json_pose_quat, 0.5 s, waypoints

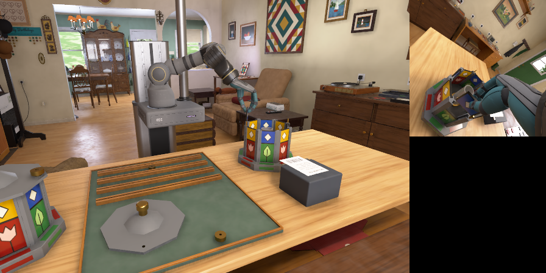R 518 209 195, 4 4 -100, 56 83 6, 0, tips 13 34 104, 17 47 105, 4 47 105. Base. Camera 1254 -265 381, -88 36 -32, 39 92 -2
{"arm": {"position": [0.518, 0.209, 0.195], "rotation": [0.013, 0.294, 0.956, 0.026], "gripper": 0.000, "thumb": [0.013, 0.034, 0.104], "index": [0.017, 0.047, 0.105], "middle": [0.004, 0.047, 0.105]}, "base": [0.000, 0.000, 0.000]}

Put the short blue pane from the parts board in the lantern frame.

{"arm": {"position": [0.517, 0.208, 0.178], "rotation": [0.014, 0.289, 0.957, 0.027], "thumb": [0.014, 0.046, 0.099], "index": [0.017, 0.039, 0.102], "middle": [0.004, 0.043, 0.103]}}
